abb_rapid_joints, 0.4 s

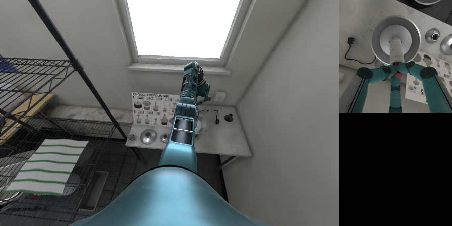R joints 12 64 46 -43 -107 -102, 629 -186 355, -1 -1 -100, 25 97 -1, 5, tips 0 -6 149, 11 6 151, -12 7 153. Torso joints 750. Base. Head 0 51. Camera 106 0 899, 63 0 -78, 0 -100 0
MoveAbsJ [11.6,64.1,46.3,-42.7,-107.4,-101.7], vmax, fine, tool0;
g_MoveTo 4.9;
Set_thumb [0.0,-5.8,149.3];
Set_index [11.1,6.4,151.2];
Set_middle [-11.9,6.9,152.9];
Set_torso [750.0];
Set_base [0.0,0.0,0.0];
Set_head [-0.1,51.1];

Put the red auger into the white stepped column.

MoveAbsJ [11.6,63.6,47.4,-42.7,-107.5,-102.3], vmax, fine, tool0;
g_MoveTo 2.1;
Set_thumb [0.0,-3.7,148.3];
Set_index [-12.8,0.5,136.3];
Set_middle [14.9,-2.0,135.0];
